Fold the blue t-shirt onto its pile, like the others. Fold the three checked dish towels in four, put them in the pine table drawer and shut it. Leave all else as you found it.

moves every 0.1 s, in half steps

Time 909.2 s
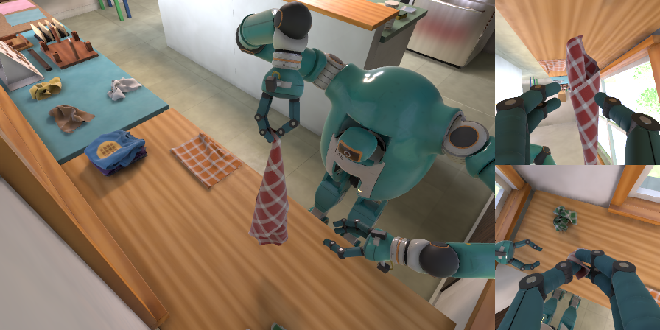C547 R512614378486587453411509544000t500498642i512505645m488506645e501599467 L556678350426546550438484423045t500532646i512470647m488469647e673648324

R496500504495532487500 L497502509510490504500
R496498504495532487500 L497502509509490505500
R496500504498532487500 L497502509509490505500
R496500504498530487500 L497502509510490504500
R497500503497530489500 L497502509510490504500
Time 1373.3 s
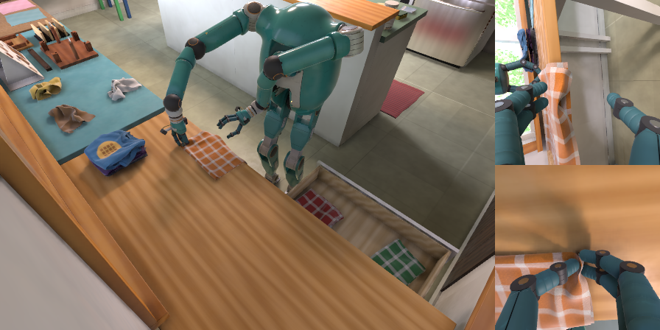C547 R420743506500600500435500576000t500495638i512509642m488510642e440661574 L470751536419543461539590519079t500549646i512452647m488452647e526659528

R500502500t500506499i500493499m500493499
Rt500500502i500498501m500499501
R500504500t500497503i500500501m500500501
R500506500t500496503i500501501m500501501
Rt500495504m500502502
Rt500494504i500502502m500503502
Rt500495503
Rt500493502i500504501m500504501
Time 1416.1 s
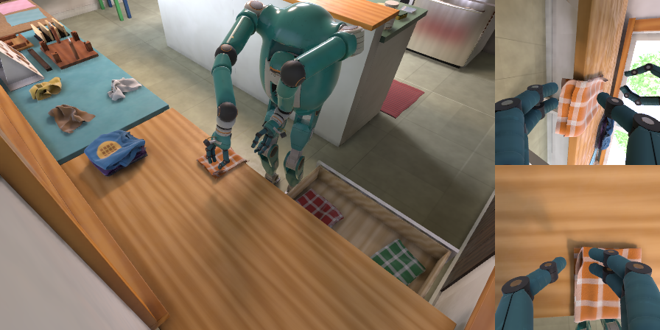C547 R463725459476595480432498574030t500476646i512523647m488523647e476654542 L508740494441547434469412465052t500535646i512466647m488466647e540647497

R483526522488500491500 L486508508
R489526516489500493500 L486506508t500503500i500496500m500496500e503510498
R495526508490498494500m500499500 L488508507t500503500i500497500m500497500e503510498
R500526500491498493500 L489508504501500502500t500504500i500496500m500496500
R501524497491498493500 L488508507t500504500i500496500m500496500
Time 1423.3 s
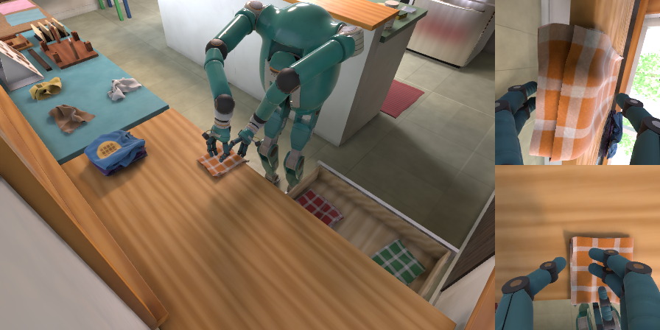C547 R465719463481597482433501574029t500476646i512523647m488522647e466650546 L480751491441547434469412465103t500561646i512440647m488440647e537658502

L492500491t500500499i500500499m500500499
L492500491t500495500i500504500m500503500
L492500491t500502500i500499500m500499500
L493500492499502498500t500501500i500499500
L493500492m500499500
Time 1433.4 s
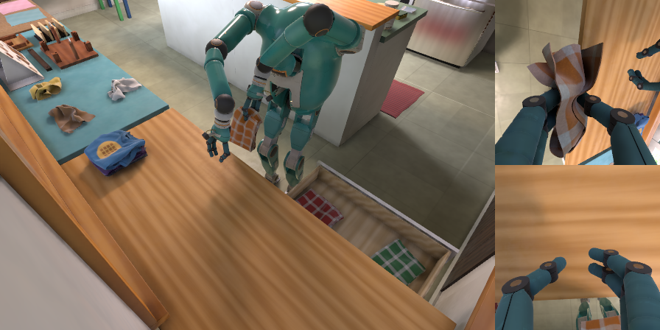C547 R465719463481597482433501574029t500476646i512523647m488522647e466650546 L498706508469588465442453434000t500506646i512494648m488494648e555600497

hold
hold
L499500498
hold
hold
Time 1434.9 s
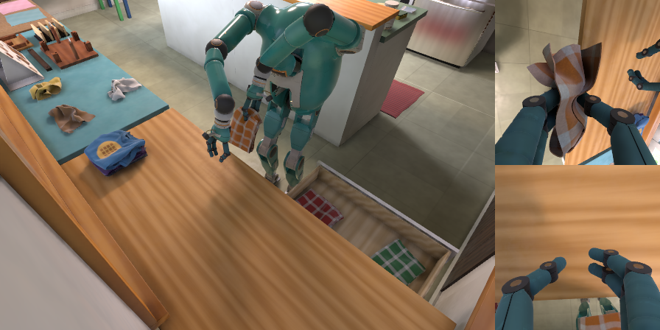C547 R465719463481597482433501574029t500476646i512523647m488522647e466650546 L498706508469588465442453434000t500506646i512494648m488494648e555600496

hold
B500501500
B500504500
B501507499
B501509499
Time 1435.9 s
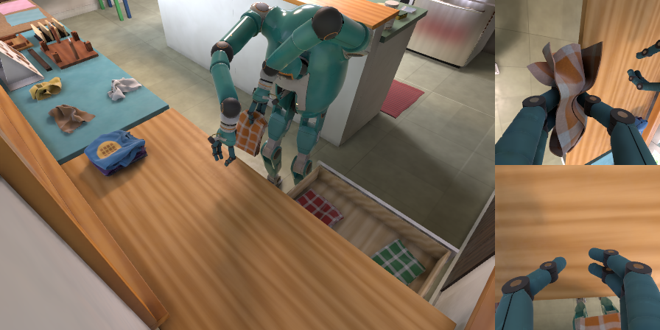C547 R472719457481597482433501575029t500476646i512523647m488522647e473650540 L505706502469588465441453434000t500506646i512494648m488494648e561600490

B503524497
L501500497 B503526497
B504528497
B504530497
B504532497
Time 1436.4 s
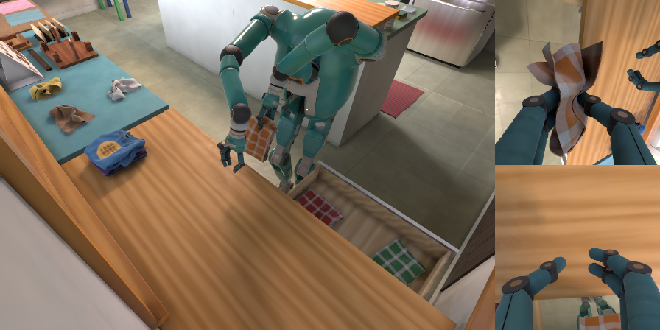C547 R481719448481597483434501575029t500476646i512523647m488522647e484650531 L515706492468588465440453435000t500506646i512494648m488494648e571600480

B504534497
B504535496
B505536496
B505537496
B505538496
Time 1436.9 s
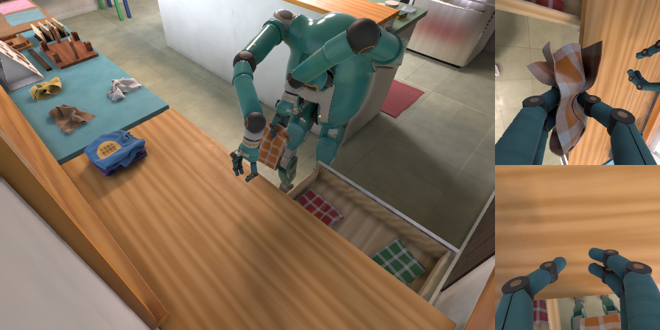C547 R493719436481597483435501576029t500476646i512523647m488522647e497650519 L527706480468588466439453436000t500506646i512494648m488494648e584600466

B505539496
B505540496
B505540496
B505539496
B505539496
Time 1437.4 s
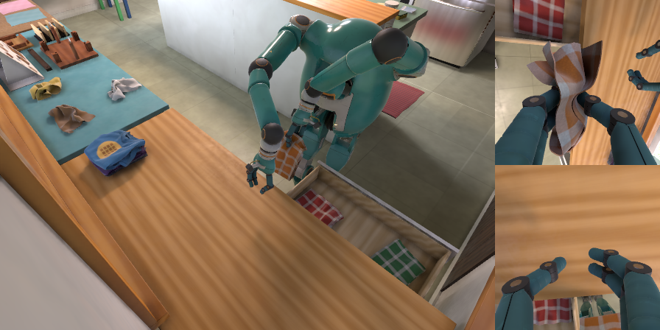C547 R507719422480597483436501577029t500476646i512523647m488522647e512650505 L542706465467588466439453437000t500506646i512494648m488494648e598600451

B505540496
B505540496
B505538496
B505538496
B504537496
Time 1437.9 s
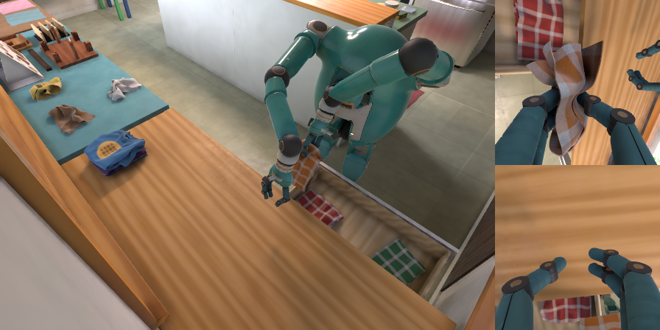C547 R520719408480597483438501578029t500476646i512523647m488522647e526650491 L556706451467588467438453438000t500506646i512494648m488494648e611600436

B504535496
B504534496
B504533496
B504531497
B504529497
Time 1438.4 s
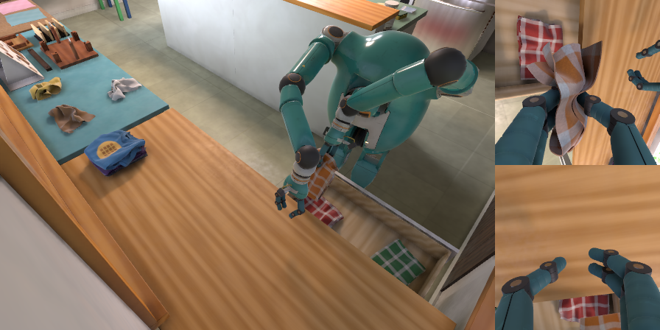C547 R531719396480597484439501579029t500476646i512523647m488522647e539650479 L567706438466588467437453439000t500506646i512494648m488494648e623600423

B504527497
B503525497
B503522498
B502520498
B502518498
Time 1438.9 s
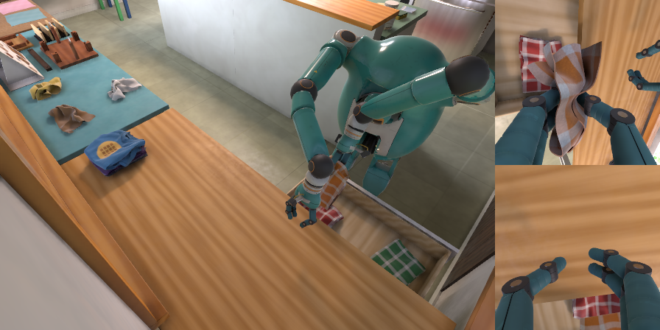C547 R539719388480597484439501580029t500476646i512523647m488522647e547650470 L576706429466588468436453439000t500506646i512494648m488494648e631600413

B502516498
B502513499
B501510499
B501507499
B501505500
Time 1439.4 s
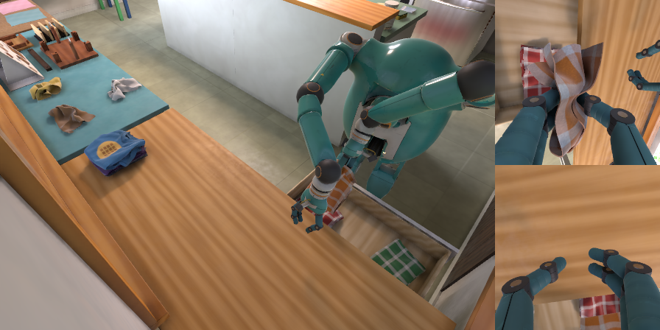C547 R543719383480597484440500580029t500476646i512523647m488522647e552650466 L580706425466588468436453439000t500506646i512494648m488494648e635600408

hold
hold
hold
hold
hold
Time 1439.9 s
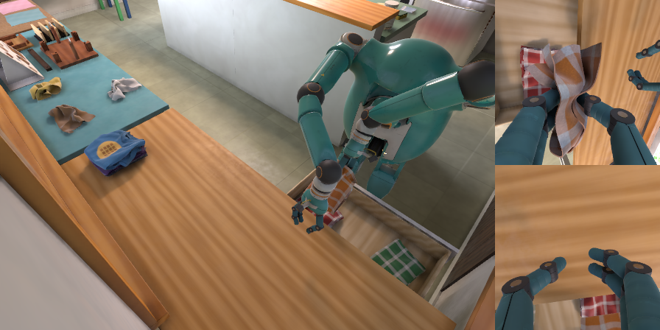C547 R543719383480597484440501580029t500476646i512523647m488522647e552650465 L580706424466588468436453439000t500506646i512494648m488494648e635600408

hold
hold
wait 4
L502498499
L511492487498500501500
L520492476
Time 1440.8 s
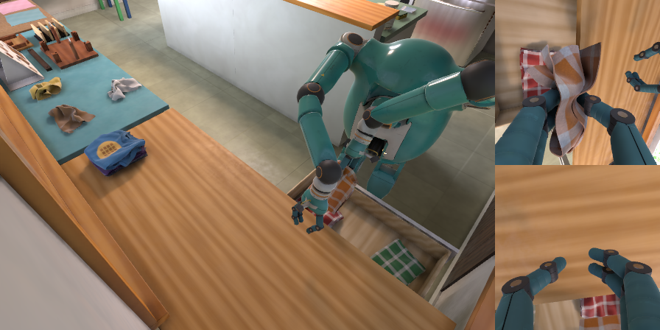C547 R543719383480597484440501580029t500476646i512523647m488522647e552650465 L582705422465588467436452440000t500507646i512494648m488494648e637599407

L523496471498500501500
L522502472498500501500
L523504474498500501500e520498483
L522504472e520498483
L520504473e522500482
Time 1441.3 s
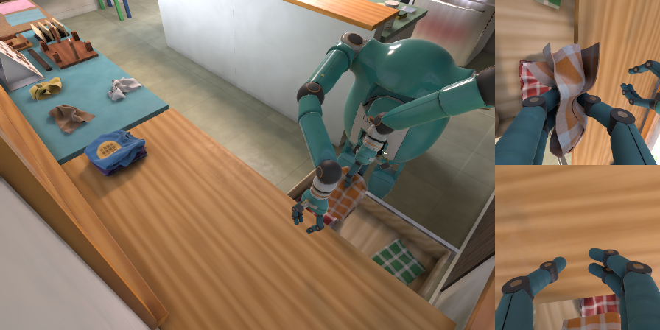C547 R543720383480597484440501580029t500476646i512523647m488522647e552650465 L588706415464587466437451440000t500507646i512494648m488494648e643598402

L520506473498500501500e522504482
L520506473e522502482
L520508473e522504482
L518508474e520506480
L517504475498500501500e520504483
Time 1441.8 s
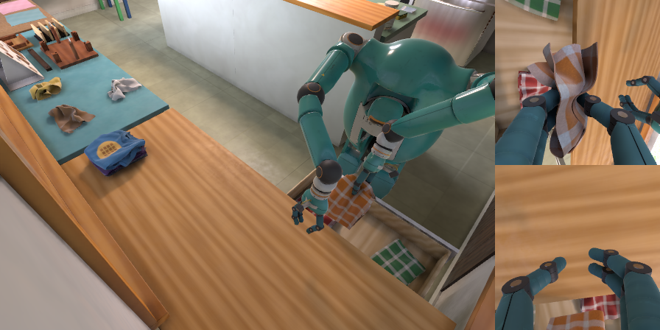C547 R543719383480597484440501580029t500476646i512523647m488522647e552650465 L593708408464587466437450441000t500507646i512494648m488494648e649599396

L520508476e520506483
L517506475498500501500e521506485
L516508474e520508483
L517512475497498502500e519512482
L517512475498498504500e527522473
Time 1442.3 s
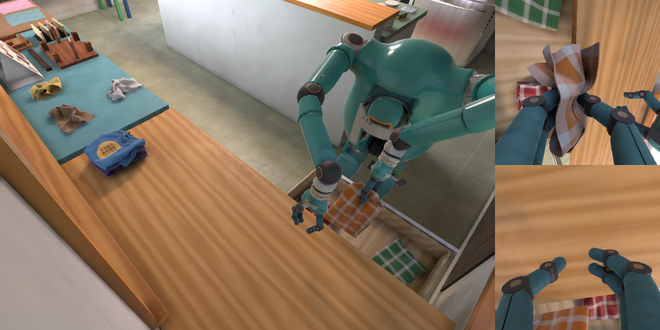C547 R543720383480597484440501580029t500476646i512523647m488522647e552651465 L597710401462585464438448441000t500506646i512494648m488494648e654602392

L516508474498500504500e538528467
L518514474497500502500e539538462
L516514474e537538466
L511514475497498502500
L509514479498498504500
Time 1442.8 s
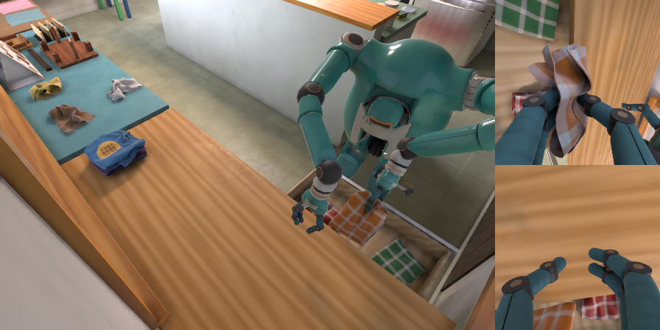C547 R543719383480597484440501580029t500476646i512523647m488522647e552650465 L601714394461583461440445442000t500506646i512494648m488494648e663611383

L507516483498500504500
L504518485497500502500e514530485
L501522487495498504500e510538483
L497524490496498505500e505538486
L496526491496500505500e500536490
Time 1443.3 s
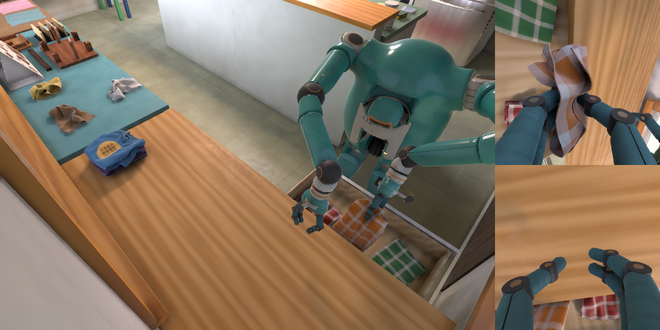C547 R543720383480597484440501580029t500476646i512523647m488522647e552650465 L602719390459581459442442443000t500506646i512494648m488494648e666619380

L493526490496500505500
L493530490496498505500
L493530490495498504500
L495520494
L499506498498500501500
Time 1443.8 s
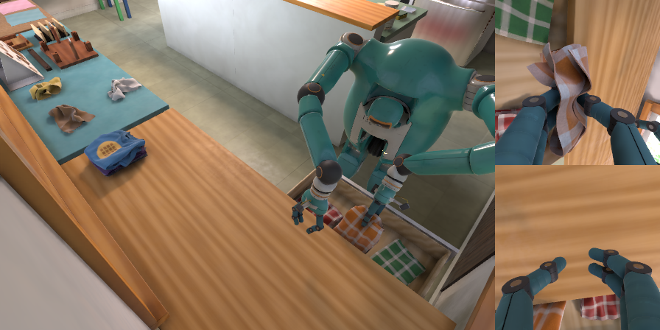C547 R543720383480597484440501580029t500476646i512523647m488522647e552650465 L600726388456578456445438444000t500506646i512494648m488494648e665627378

hold
hold
hold
hold
hold
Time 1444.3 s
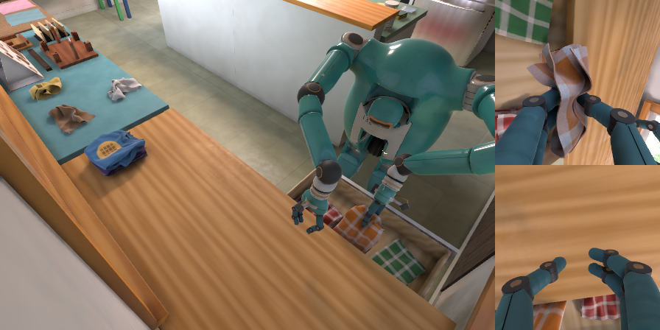C547 R543719383480597484440501580029t500476646i512523647m488522647e552650465 L600726388456578455445437445000t500506646i512494648m488494648e665627378

L501502502
hold
hold
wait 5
L496500498499504498500
L492500496496510498500
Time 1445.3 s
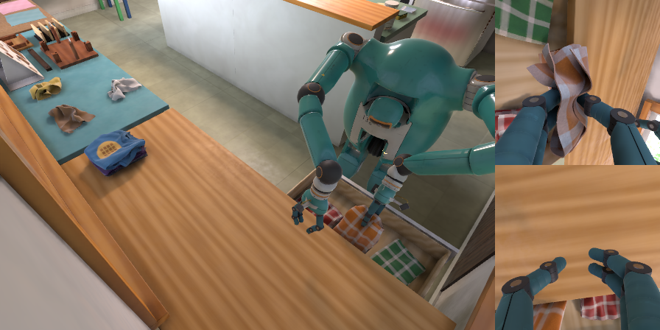C547 R543719383480597484440501580029t500476646i512523647m488522647e552650465 L600726388456578456444437445000t500506646i512494648m488494648e665628378

L491502494496512498500
L490502493496512498500
L491502494496512498500e505508496
L492504496496512498500e508512494
L494506495496510498500e505510496
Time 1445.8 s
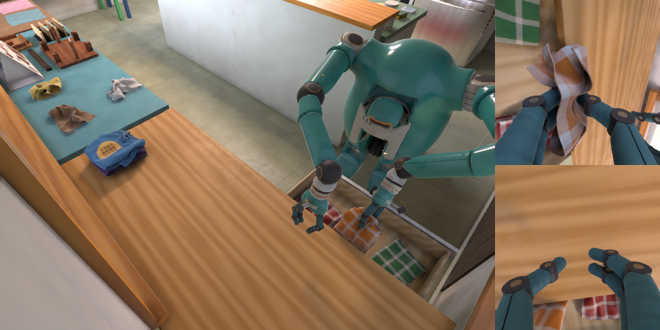C547 R543720383480597484440501580029t500476646i512523647m488522647e552650465 L598727386453577458438437453000t500506646i512494648m488494648e665629377

L493504493495510496500e500504500
L492506496495512496500e502506499
L492508496496512498500e506512498
L494508495496512498500e509512496
L494506495496510498500e508512497
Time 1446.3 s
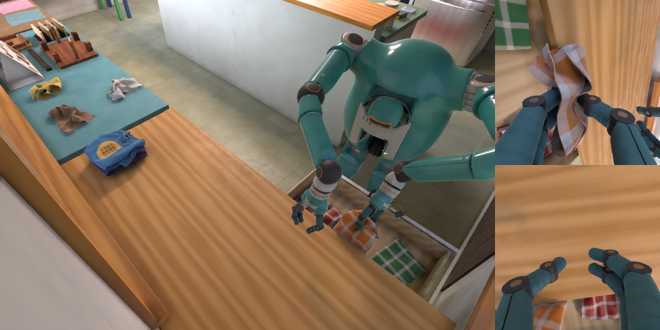C547 R543719383480597484440501580029t500476646i512523647m488522647e552650465 L595728385450577460431437464000t500506646i512494648m488494648e666631377

L495510496496508498500
L492508496497506500500
L493512497499504498500
L496512498499504498500
L496512498499504498500
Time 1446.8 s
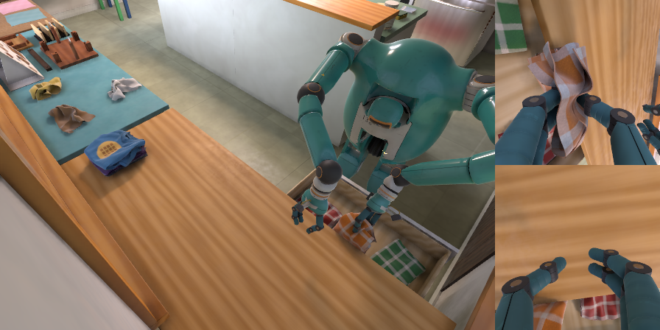C547 R543719383480597484440501580029t500476646i512523647m488522647e552650465 L594731384450577461428437469000t500506646i512494648m488494648e666633377

L496512498
L496508498500502500500
hold
L500500500
hold
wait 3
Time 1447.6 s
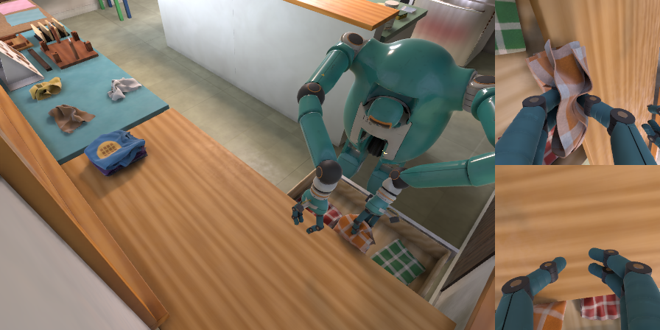C547 R543719383480597484440501580029t500476646i512523647m488522647e552650465 L593733383449577461428437471000t500506646i512494648m488494648e666635377

L505506504500500497500
L510512510502500496500e503512498
L511514512505498496500e509518496
L513514511505498496500e509518496
L510512510502500496500e504512499
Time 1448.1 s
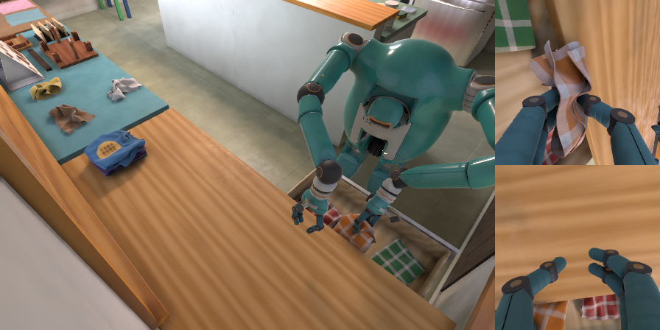C547 R543719383480597484440501580029t500476646i512523647m488522647e552650465 L595736386452579463426440468000t500506646i512494648m488494648e667637376

L511514512504500495500e500508500
L510514510505498496500e498506501
L511516512505498496500
L510514510505498496500
L510514510504496495500
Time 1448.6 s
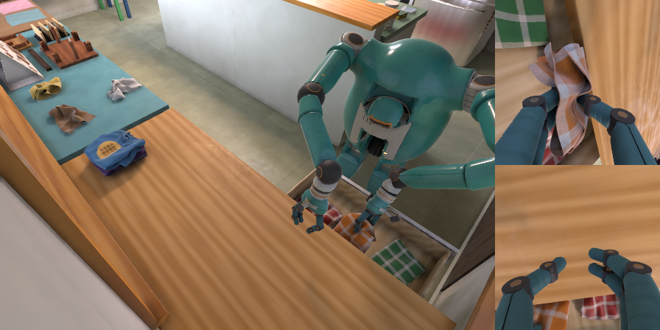C547 R543719383480597484440501580029t500476646i512523647m488522647e552650465 L598740389455582466425444465000t500506646i512494648m488494648e667640376

L510514510504496495500
L510514510506498495500
L511514509506498495500
L511514509505496496500
L510514510505498496500
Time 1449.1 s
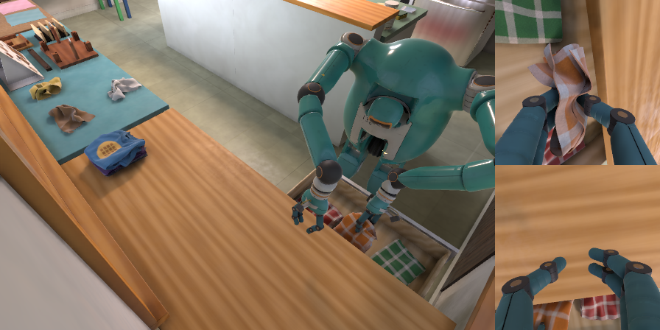C547 R543719383480597484440501580029t500476646i512523647m488522647e552650465 L602744392460586468424450460000t500506646i512494648m488494648e666642376

L510514510504498495500
L510514510504498495500
L510514510505498496500
L510514510505496496500e493504500
L511514509504496495500e491502501
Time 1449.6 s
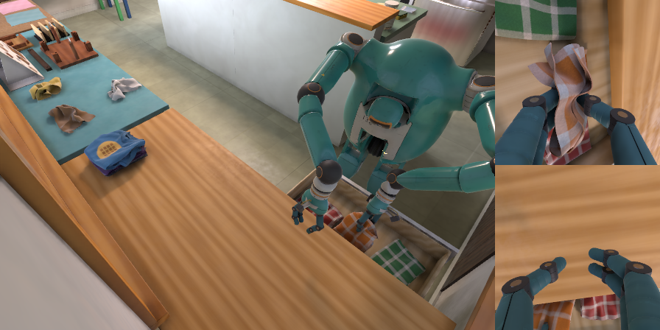C547 R543720383480597484440501580029t500476646i512523647m488522647e552650465 L604748395464589471423454456000t500506646i512494648m488494648e665644376

L510514510504498495500e494506502
L509514509505498496500e498506501
L510516510506496495500
L510514510
L510512510505498496500
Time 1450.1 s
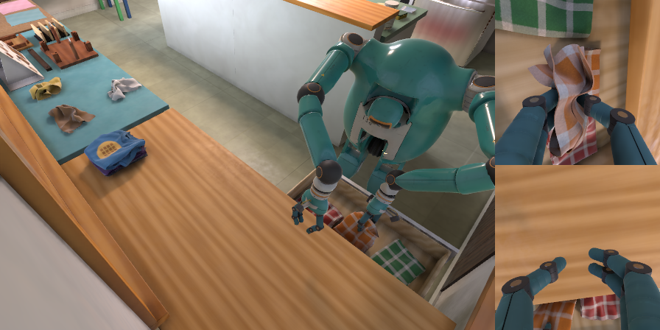C547 R543719383480597484440501580029t500476646i512523647m488522647e552650465 L607752397468591474422459452000t500506646i512494648m488494648e664646377

L513514511506498495500
L511514509504496495500
L510516510504496495500
L510514510505498496500
L510512510505498496500
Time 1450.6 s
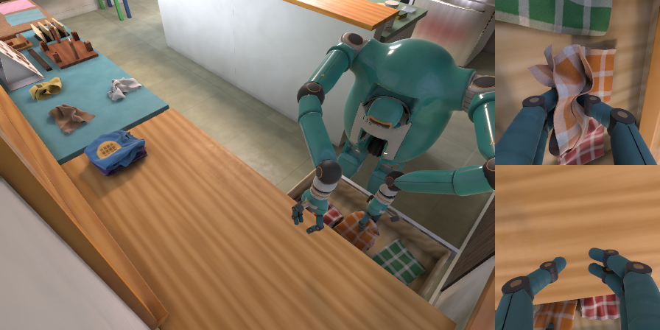C547 R543719383480597484440501580029t500476646i512523647m488522647e552650465 L610756400473594478422465448000t500506646i512494648m488494648e664648377

L506508505
hold
hold
hold
hold
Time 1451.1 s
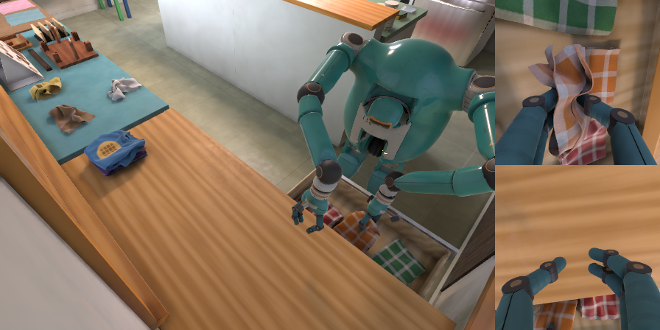C547 R543719383480597484440501580029t500476646i512523647m488522647e552650465 L611757401473594478422466448000t500506646i512494648m488494648e664649377

hold
L501498502
hold
hold
hold
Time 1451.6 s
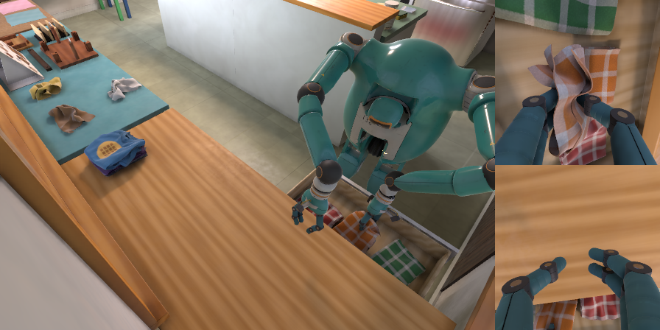C547 R543719383480597484440501580029t500476646i512523647m488522647e552650465 L611757401473594478422466448000t500506646i512494648m488494648e664649377

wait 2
L503502500
L505504504502498499500
L507506507
L506508508502498499500e492502503
L505508506503498498500e492502503
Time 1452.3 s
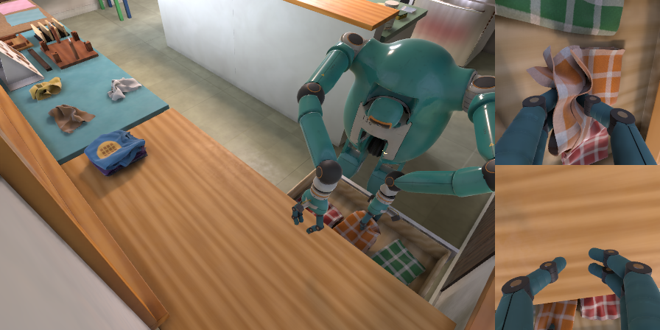C547 R543719383480597484440501580029t500476646i512523647m488522647e552650465 L612758402474594479422467446000t500506646i512494648m488494648e664650377

L504506505503498498500e497504502
L507508507e498508501
L507508507502498499500
L506508505502496499500
L504508505502496499500
